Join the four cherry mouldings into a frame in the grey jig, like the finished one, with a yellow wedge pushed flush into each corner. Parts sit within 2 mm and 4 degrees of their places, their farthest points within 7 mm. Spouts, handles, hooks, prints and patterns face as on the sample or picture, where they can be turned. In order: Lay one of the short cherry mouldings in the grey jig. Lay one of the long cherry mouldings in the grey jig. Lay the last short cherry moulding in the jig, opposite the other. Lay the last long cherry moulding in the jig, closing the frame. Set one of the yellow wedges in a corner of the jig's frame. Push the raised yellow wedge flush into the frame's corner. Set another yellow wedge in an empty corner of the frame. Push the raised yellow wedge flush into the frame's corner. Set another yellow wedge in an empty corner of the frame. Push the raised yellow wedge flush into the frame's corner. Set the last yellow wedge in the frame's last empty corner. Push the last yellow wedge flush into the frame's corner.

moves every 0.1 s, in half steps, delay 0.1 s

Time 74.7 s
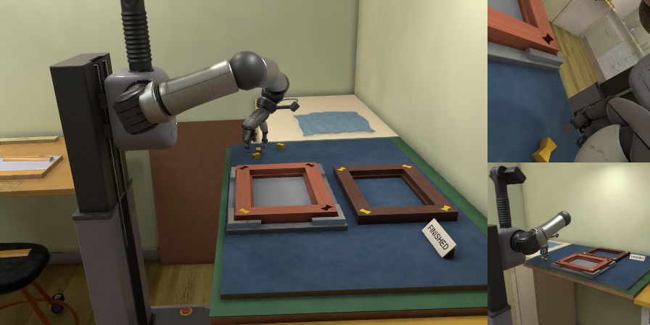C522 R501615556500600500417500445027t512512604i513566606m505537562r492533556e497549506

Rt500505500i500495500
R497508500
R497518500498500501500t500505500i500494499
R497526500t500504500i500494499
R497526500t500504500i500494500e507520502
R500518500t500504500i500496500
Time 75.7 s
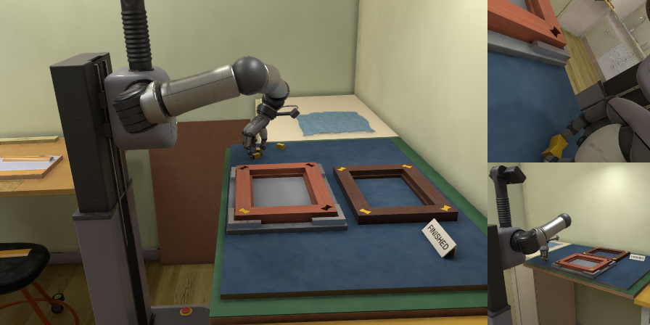C522 R501620556499600500417499445012t513521604i513555605m505537562r492533556e498552506

R498502501t500504499i500496499r500500499
Rt500509498i501492498m500500498r500500498
R498502501t501512497i502490497m500500497r500500497
hold
Rt501512497i502488496m500500497r500500498
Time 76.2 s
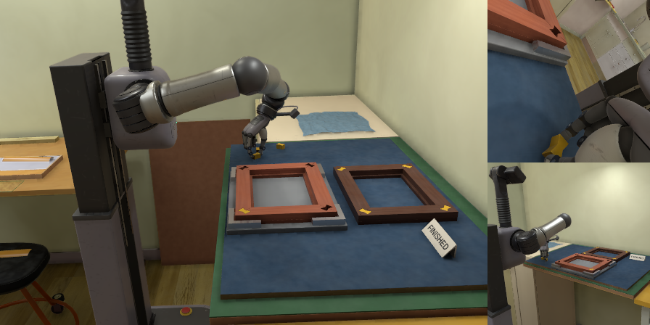C522 R501620556500600500417499445010t513523604i513554605m505537561r492534554e498552506

Rr500500498
Ri501489497m500500497r500500498
Rr500499499
Rm500500499r500498499
hold
Rr500499498
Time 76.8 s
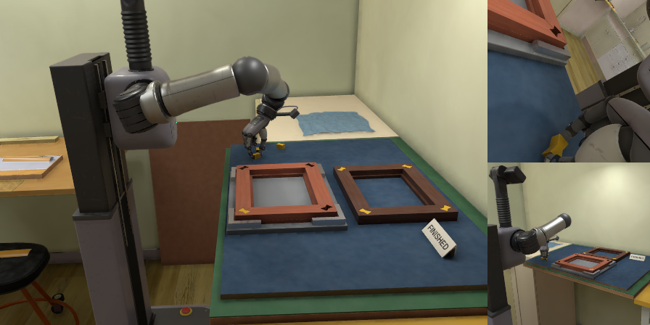C522 R501620556500600500417499445010t513523604i513553605m505537556r492532551e498552506

hold
Rr500500499
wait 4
R498494501
R498488501
R498470501
R499452498
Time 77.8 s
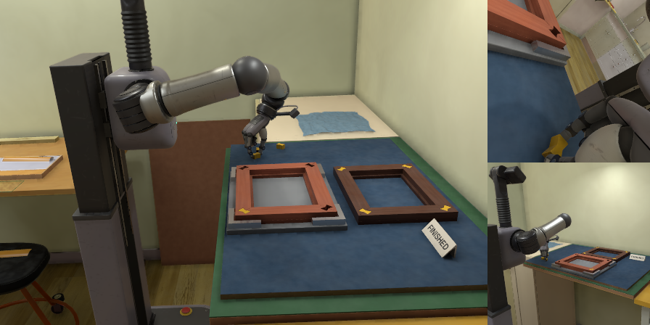C522 R501620556499600500417499445010t513523604i513553605m505537556r492532549e498552506

R497438490500498500500
R493436477500496500500
R487448451500492500500
R482464423500490500500
